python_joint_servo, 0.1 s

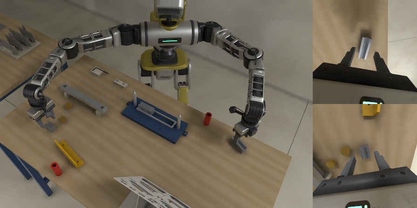R joints 102 70 -109 52 -82 87 -73, 431 -610 62, 0 0 -100, 80 -60 0, 56. L joints 99 31 -108 52 105 -85 46, 589 286 72, -1 -1 -100, -46 89 0, 56. Torso joints 363. Base. Camera 1230 -164 1119, -64 6 -77, 7 100 1
right.servo_j([1.784, 1.226, -1.905, 0.899, -1.430, 1.515, -1.267])
right.gripper.move(0.056)
left.servo_j([1.734, 0.544, -1.893, 0.902, 1.836, -1.479, 0.805])
left.gripper.move(0.056)
torso.move(0.363)
base.move(0.000, 0.000, 0.000)

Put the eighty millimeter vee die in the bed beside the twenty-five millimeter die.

right.servo_j([1.784, 1.225, -1.905, 0.898, -1.429, 1.515, -1.268])
left.servo_j([1.718, 0.541, -1.893, 0.894, 1.822, -1.458, 0.800])
